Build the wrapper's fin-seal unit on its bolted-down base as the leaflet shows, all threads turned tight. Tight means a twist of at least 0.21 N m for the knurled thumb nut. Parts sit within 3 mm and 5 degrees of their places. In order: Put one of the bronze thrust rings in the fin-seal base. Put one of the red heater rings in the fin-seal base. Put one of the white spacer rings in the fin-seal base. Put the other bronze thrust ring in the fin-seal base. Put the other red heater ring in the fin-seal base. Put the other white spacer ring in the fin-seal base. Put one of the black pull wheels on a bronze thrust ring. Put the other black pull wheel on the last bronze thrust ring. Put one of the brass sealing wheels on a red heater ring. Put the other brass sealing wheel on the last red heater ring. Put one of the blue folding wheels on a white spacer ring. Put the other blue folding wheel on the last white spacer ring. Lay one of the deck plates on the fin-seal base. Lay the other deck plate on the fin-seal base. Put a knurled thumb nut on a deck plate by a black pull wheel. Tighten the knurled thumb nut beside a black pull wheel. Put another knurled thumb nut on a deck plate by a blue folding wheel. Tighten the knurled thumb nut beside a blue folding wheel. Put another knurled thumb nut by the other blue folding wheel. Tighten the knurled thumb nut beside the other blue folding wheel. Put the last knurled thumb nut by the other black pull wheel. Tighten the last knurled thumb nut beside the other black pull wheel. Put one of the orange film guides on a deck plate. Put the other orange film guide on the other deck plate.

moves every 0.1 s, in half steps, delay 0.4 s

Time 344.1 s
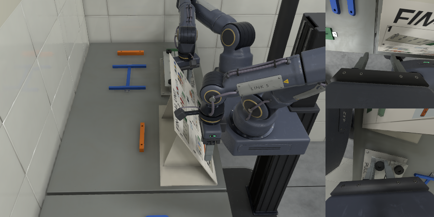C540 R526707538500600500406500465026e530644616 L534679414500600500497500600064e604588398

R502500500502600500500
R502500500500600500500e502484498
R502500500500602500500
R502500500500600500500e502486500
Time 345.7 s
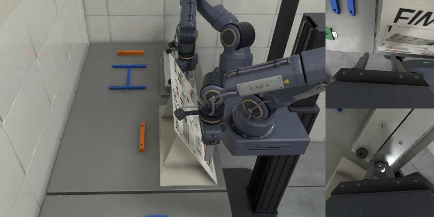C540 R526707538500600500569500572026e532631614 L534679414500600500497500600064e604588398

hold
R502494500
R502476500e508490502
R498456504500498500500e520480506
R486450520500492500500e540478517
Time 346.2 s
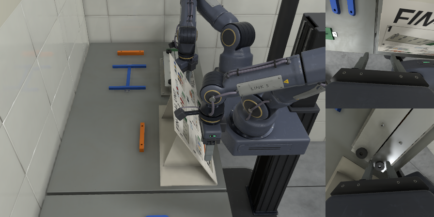C540 R526707538500600500570500572036e532631614 L534679414500600500497500600064e604588398

R471456541500486500500e557486529
R455472563500482500500e565506535
R443492577500480500500e561524535
R438504583500478500500e553532531
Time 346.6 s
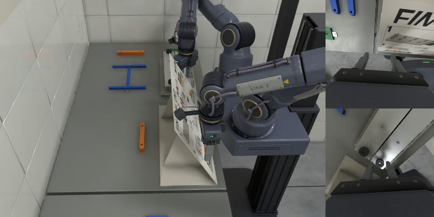C540 R526702538500600500569500572036e534629615 L534679414500600500497500600064e604588398

R438510583500478500500e542530525
R438514583502478502500e530528517
R438516583502478502500e520526512
R436516583502478500500e512524510
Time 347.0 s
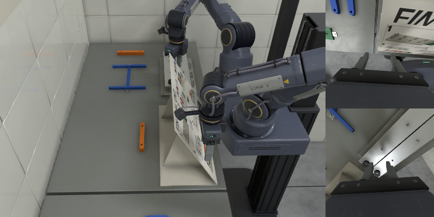C540 R514696553500600499558500581036e547629622 L534679414500600500497500600064e604588398

R438516581502478500500e502526506
R436516583500478502500e500522504
R440514581500480502500e494524502
R438514583502478502500
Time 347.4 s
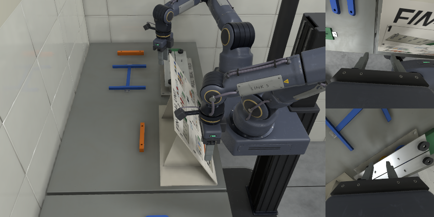C540 R501699570501600499544500590036e555636626 L534679414500600500497500600064e604588398

R436516581502478502500
R437516579502478502500e474522494
R436514581502478502500e466522491
R439514579502480500500e466518489
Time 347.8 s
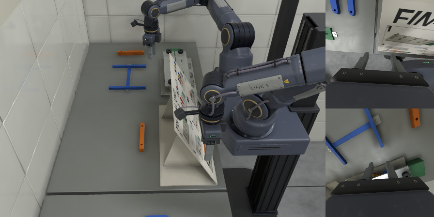C540 R488702586501600499531501595036e555641627 L534679414500600500497500600064e604588398

R441512577502480502500e462518487
R449510565500482502500e460516485
R457510553502484502500e466514485
R467506541502488502500
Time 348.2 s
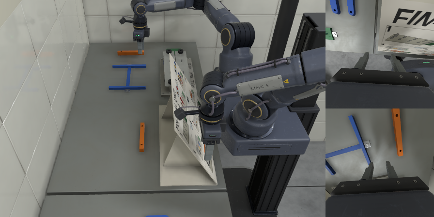C540 R473706606501600500513500599036e549646626 L534679414500600500497500600064e604588398

R475504530502492500500
R484502518502494500500
hold
hold
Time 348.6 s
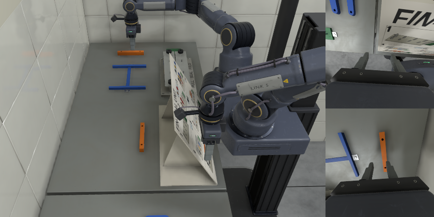C540 R462709620500600499501501600036e541649623 L534679414500600500497500600064e604588398

hold
hold
hold
R502496498
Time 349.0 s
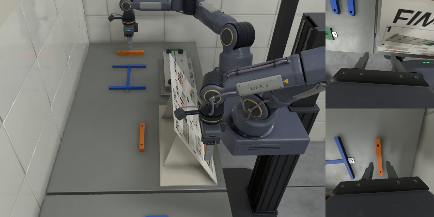C540 R459709623501600500497500600036e537650621 L534679414500600500497500600064e604588398

hold
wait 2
R500516498500500500489
R498532498
R498540498
